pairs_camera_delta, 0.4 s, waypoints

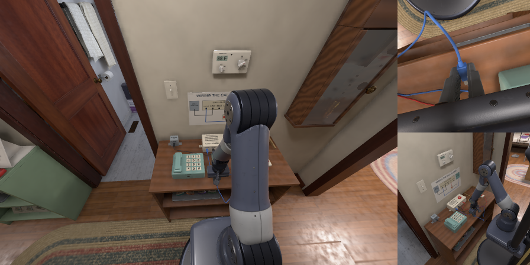R 100 272 759, 1 73 69, -100 5 -5, 14. Base. Head -3 44. Camera 788, 0 -72 -69

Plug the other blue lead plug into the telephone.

position x=-104 y=+13 z=+2 rotation rx=+8.3 ry=-0.1 rz=+0.5 grip=-14
